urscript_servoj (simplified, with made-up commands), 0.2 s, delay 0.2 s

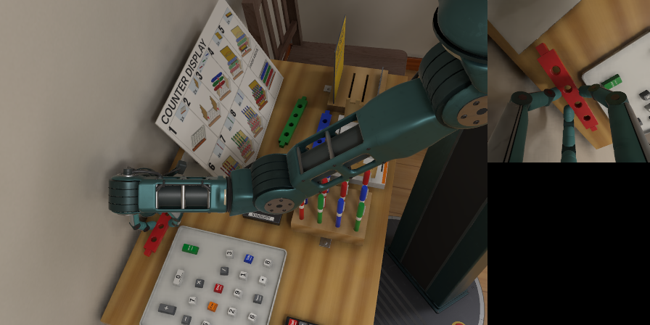R joints 25 47 56 -41 -97 -102, 539 -295 50, 0 -1 -100, 35 94 -1, 30, tips 0 -22 151, 23 13 152, -19 11 151. Torso joints 589. Base. Camera 517 260 936, -20 -54 -82, -87 48 -11
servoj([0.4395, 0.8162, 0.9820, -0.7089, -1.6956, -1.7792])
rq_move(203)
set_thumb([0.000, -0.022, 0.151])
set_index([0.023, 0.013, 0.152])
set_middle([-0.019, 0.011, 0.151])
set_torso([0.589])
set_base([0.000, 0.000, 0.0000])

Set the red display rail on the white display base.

servoj([0.3193, 0.7321, 1.3764, -0.8574, -1.8355, -1.9838])
rq_move(228)
set_thumb([0.000, -0.016, 0.149])
set_index([0.008, 0.005, 0.146])
set_middle([-0.010, 0.005, 0.146])
set_base([0.000, 0.000, 0.0001])
